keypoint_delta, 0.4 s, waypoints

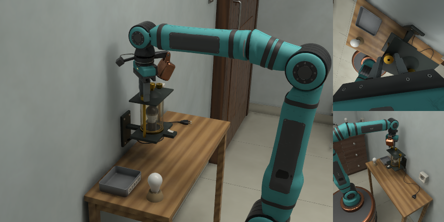R -72 628 1511, 0 100 0, -37 0 93, 34. Camera 1662, 1 41 91, 100 -1 0

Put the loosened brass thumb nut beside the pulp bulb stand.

R500500500495500537504500463
